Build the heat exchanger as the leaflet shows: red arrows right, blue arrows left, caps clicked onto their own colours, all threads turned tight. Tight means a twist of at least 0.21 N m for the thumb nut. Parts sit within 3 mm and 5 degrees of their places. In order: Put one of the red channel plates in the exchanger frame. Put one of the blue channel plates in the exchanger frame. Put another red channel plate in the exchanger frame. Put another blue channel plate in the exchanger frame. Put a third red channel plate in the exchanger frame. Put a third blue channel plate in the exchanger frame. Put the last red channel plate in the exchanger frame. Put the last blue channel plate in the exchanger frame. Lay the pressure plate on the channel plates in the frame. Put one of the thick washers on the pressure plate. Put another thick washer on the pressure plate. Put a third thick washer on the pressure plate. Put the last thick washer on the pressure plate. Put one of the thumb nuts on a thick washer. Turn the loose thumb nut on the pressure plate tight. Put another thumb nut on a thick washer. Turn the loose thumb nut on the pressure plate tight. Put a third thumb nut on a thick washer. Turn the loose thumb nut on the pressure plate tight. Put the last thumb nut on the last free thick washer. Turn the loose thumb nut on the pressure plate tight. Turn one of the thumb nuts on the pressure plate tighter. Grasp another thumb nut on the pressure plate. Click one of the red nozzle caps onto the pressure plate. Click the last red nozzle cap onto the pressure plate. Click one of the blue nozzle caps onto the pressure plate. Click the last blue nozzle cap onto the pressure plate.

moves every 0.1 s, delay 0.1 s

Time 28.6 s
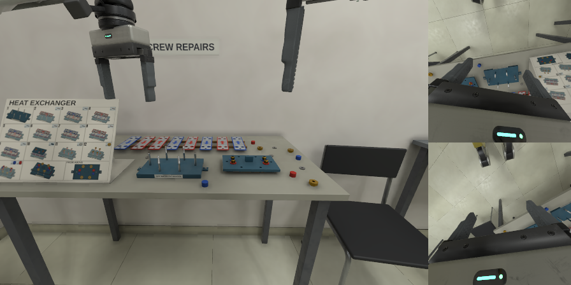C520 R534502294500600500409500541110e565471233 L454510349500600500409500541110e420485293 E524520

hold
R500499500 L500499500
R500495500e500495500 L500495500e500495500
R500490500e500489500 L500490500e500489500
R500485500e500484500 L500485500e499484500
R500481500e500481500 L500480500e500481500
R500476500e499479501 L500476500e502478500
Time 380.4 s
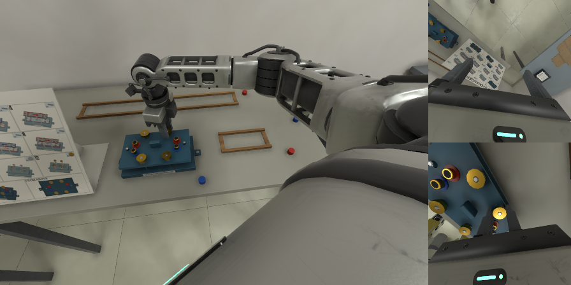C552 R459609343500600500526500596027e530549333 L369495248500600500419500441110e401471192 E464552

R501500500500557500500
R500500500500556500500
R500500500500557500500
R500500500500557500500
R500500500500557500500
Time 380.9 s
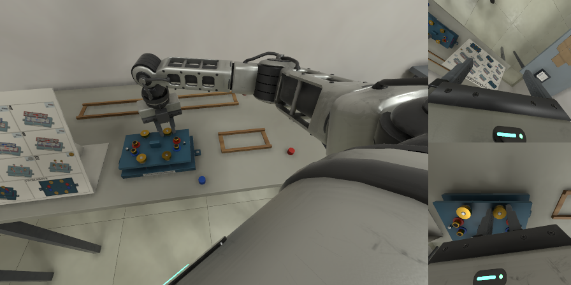C552 R459609343500600500596500526028e531553332 L369495248500600500419500441110e401471192 E464552

R500501500500553500500
R500501500500534500500
hold
R500500500500503500500
hold
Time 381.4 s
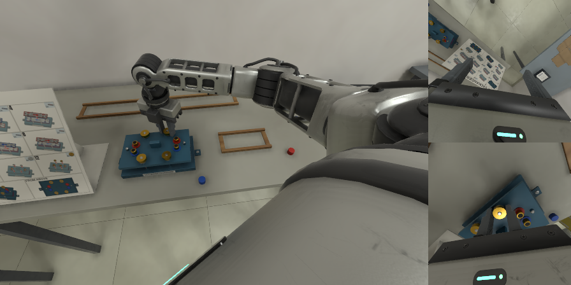C552 R459609343500600500594500467027e530555331 L369495248500600500419500441110e401471192 E464552

hold
R500500500500516500500
R500500500500529500500
R500500500500522500500
R500500500500508500500
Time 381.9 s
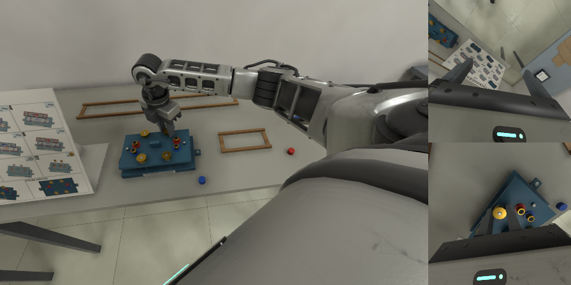C552 R459609343500600500583500444027e530556330 L369495248500600500419500441110e402471192 E464552

hold
hold
R500500500500516500500
R500500500500529500500
R500501500500521500500
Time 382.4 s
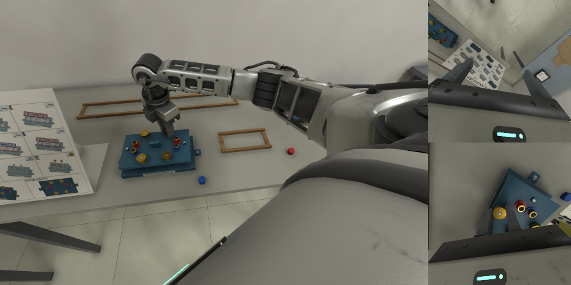C552 R459609343500600500571500429026e530557330 L369495248500600500419500441110e401471192 E464552

R500501500500508500500
hold
hold
R500500500500501500511
hold
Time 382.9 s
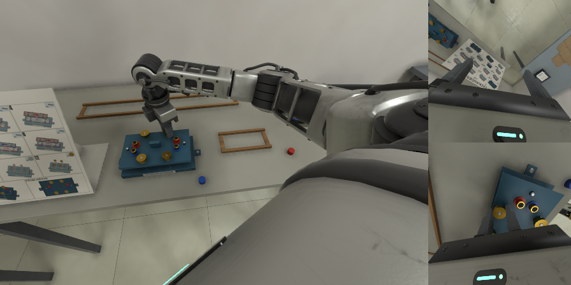C552 R459609343500600500562500422026e530557330 L369495248500600500419500441110e401471192 E464552

hold
hold
R500500500
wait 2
R500496500
R500490500
R500481500500498500500
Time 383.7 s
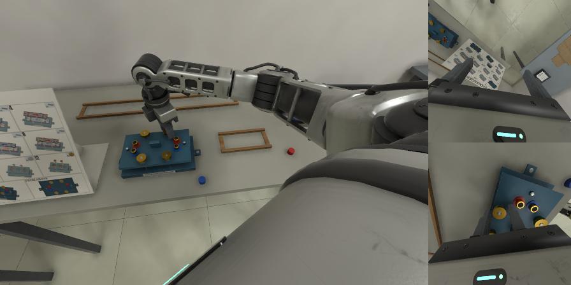C552 R459608343500600500562500421037e530557330 L369495248500600500419500441110e402471192 E464552

R500476499500494500500
R498475497500486500500
R497478495500477500503
R496486493500468500500
R495492492500461500500
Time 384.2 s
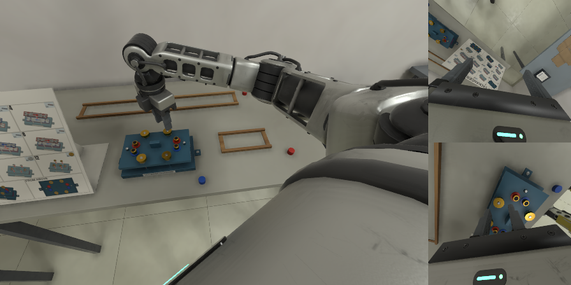C552 R459597342500600500576500435037e530552332 L369495248500600500419500441110e401471192 E464552

R494495490500457500500
R494497489500456500500
R493499488500455500500
R493499487500455500500
R492500486500456500500
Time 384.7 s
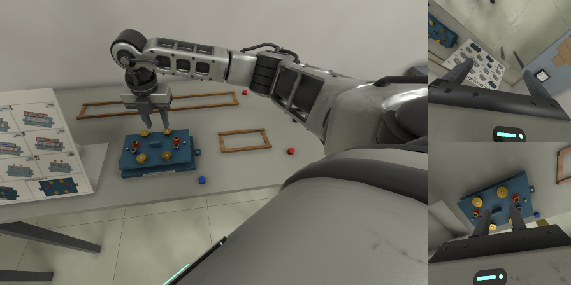C552 R456594336500600500600500507040e527549332 L369495248500600500419500441110e402471192 E464552

R492500486500456500500
R492500486500456500500
R492500486500456500500
R492500486500456500500
R492500486500456500500
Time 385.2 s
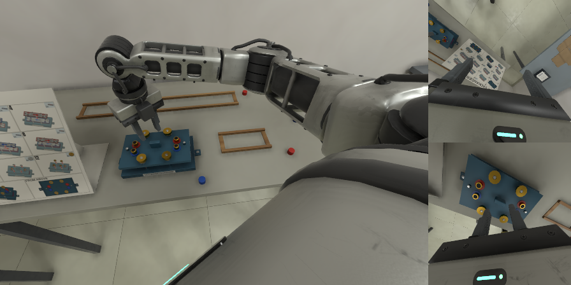C552 R452594329500600500563500578040e523547332 L369495248500600500419500441110e401471192 E464552

R493500486500455500500
R493501486500455500500
R493503487500456500500
R493507489500456500500
R494510490500456500500
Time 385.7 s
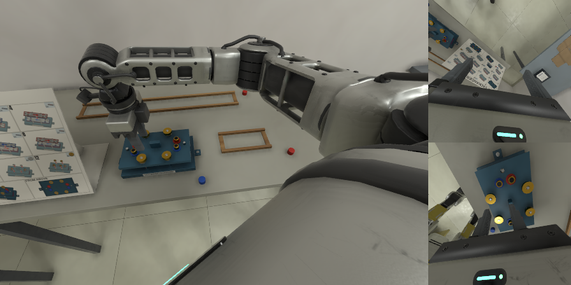C552 R448595321500600500485500599040e519544331 L369495248500600500419500441110e401471192 E464552

R495512491500458500500
R496515493500464500500
R497518495500472500500
R499520497500483500500
R499519498499492500500
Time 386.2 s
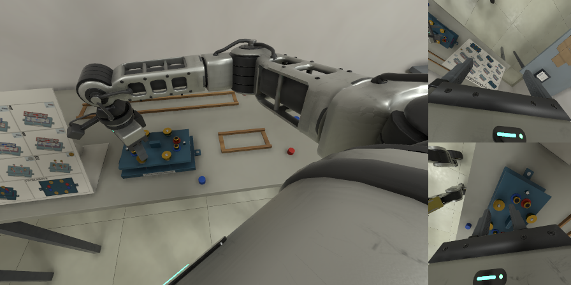C552 R445602317500600501425500566040e516546330 L369495248500600500419500441110e402471192 E464552

R500514499499497500500
R500508500
R500504501
hold
hold
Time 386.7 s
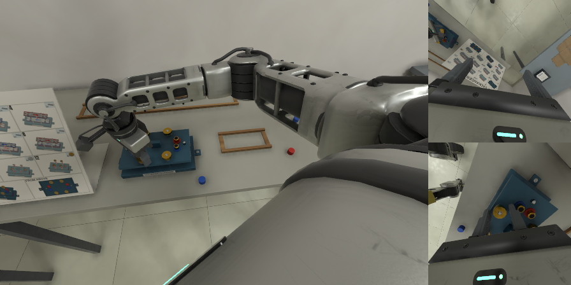C552 R445608317500600500420500560040e516548329 L369495248500600500419500441110e402471192 E464552

hold
R500500500501520500460
R500500500501537500500
R500500499500529500500
hold
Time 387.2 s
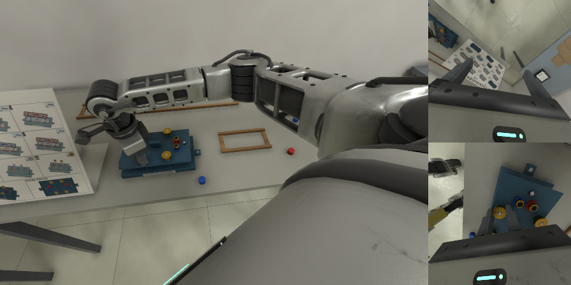C552 R445608317500600500443500582026e516549329 L369495248500600500419500441110e401471192 E464552

hold
hold
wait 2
R500500500500524500500e501507498
R500500500500544500500
R500500500500534500500
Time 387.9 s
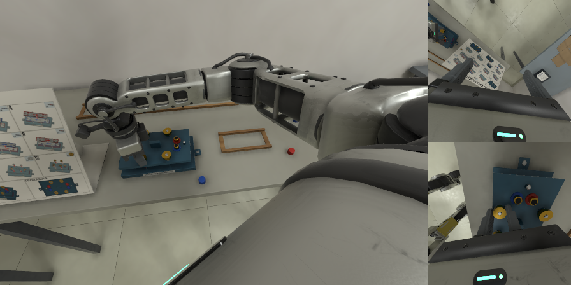C552 R445608317500600500466500594027e516551328 L369495248500600500419500441110e402471192 E464552

R500500500500513500500
hold
hold
R500500500500516500500
R500500500500529500500
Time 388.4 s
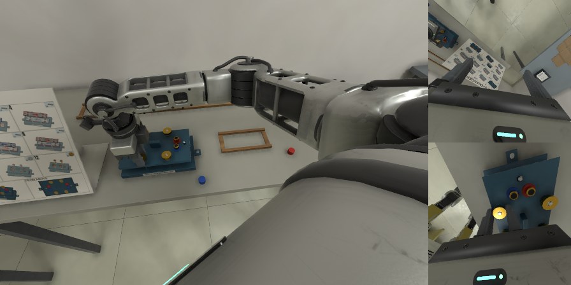C552 R445608317500600500488500599027e516552328 L369495248500600500419500441110e402471192 E464552

R500500500500522500500
R500500500500508500500
hold
hold
R500500500500500500512
hold
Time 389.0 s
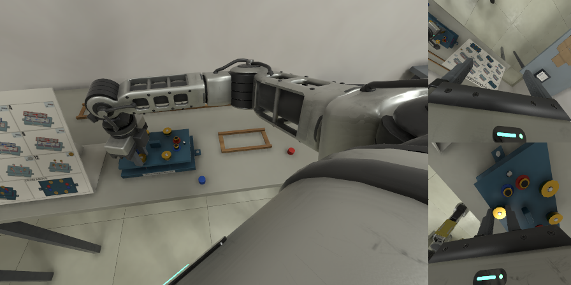C552 R445608317500600500514500599025e516553327 L369495248500600500419500441110e402471192 E464552

hold
hold
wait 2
R500496500
R500490500
R501481501
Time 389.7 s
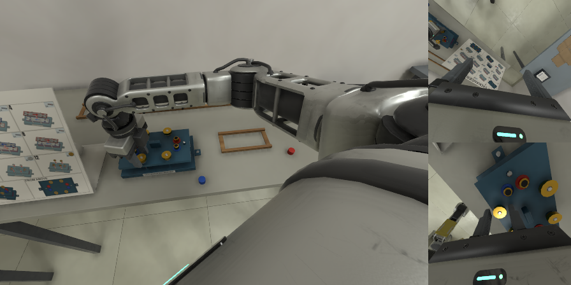C552 R445607317500600500514500599037e516553327 L369495248500600500419500441110e402471192 E464552

R502474503
R508473509500502501500
R515478517500505502503
R525489529501508504500
R533499538501510505500
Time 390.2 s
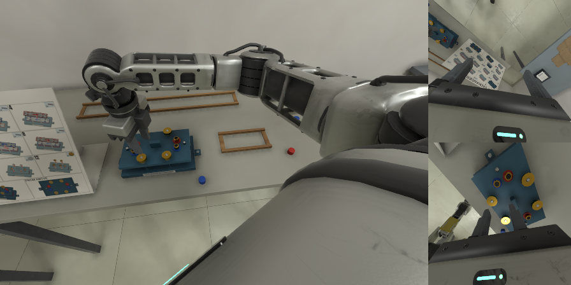C552 R450595322498600500519500598040e520548331 L369495248500600500419500441110e402471192 E464552

R539505543502511506500
R540508545502512506500
R541509547502512506500
R541509548503512506500
R541508547503512506500
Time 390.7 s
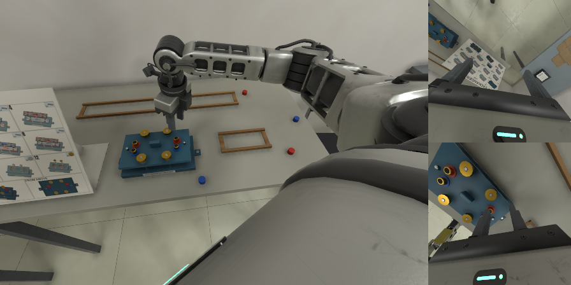C552 R470598346487599505540500592040e546548334 L369495248500600500419500441110e402471192 E464552

R541508547503512506500
R541509547504512506500
R541509547504512505500
R541508548504512505500
R542508548504512505500
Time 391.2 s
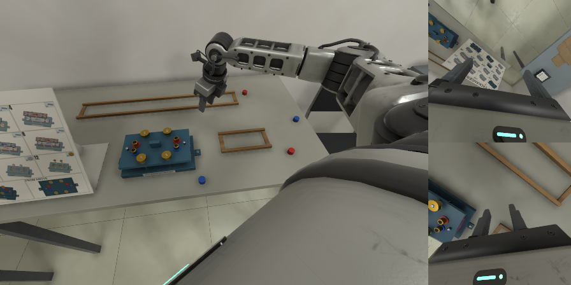C552 R492603372479597515559500581040e566546330 L369495248500600500419500441110e401471192 E464552

R542508547505512505500
R542508547505512505500
R542508548505512505500
R542508548506512504500
R541509546506512504500
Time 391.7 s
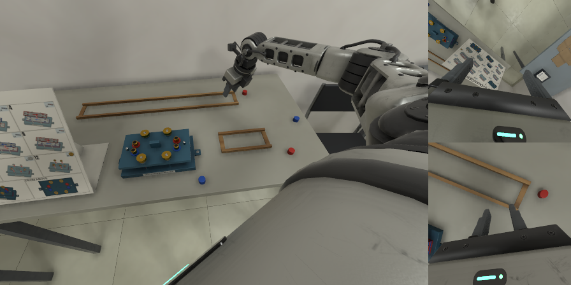C552 R515607397475593528575500566040e574545327 L369495248500600500419500441110e402471192 E464552

R538509543505512504500
R531510536504510503500
R523510527504507501500
R512509515
R505506507501501500500
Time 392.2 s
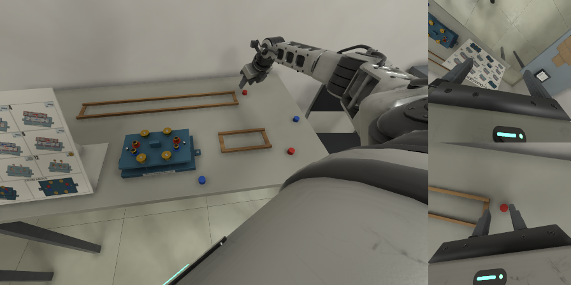C552 R532612416476589540586500552040e570548328 L369495248500600500419500441110e402471192 E464552

hold
R500501501
hold
hold
hold
hold
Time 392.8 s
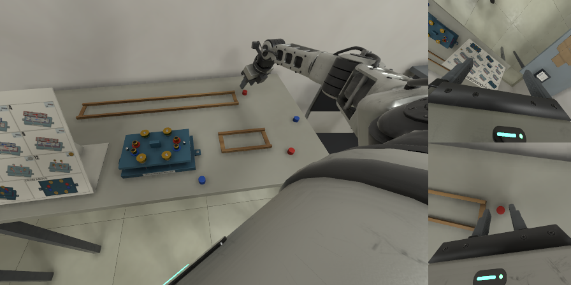C552 R533614418476588540586500551040e568549329 L369495248500600500419500441110e402471192 E464552

hold
R500503500
R500507500
R500513500
R500517500500501500500
R500518499
R500515500
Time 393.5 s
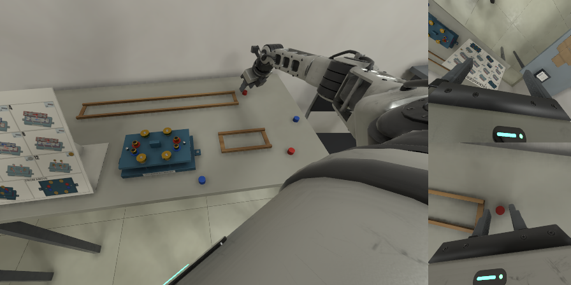C552 R533618418476588540586500551040e566551329 L369495248500600500419500441110e402471192 E464552

R500510500
R499506500
hold
R500500500500500501500
R500500500500500501460
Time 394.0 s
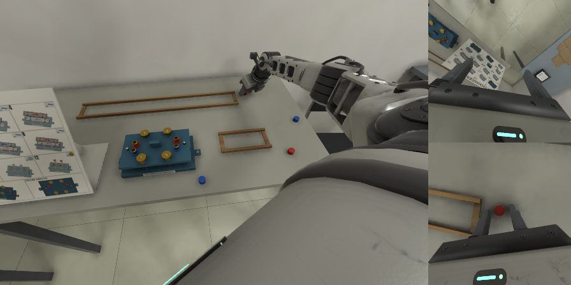C552 R533623418477588540586500551040e563553329 L369495248500600500419500441110e402471192 E464552

hold
hold
hold
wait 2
R499496499
R497492496
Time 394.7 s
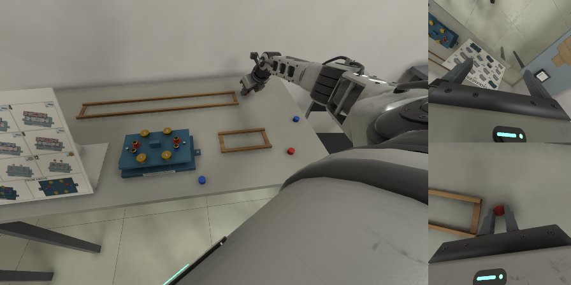C552 R533623418476588541586500551021e563553329 L369495248500600500419500441110e402471192 E464552

R492487489500501500500
R484485480500502500500
R474484468500503500500
R467485459500503500500
R463487454500503500500
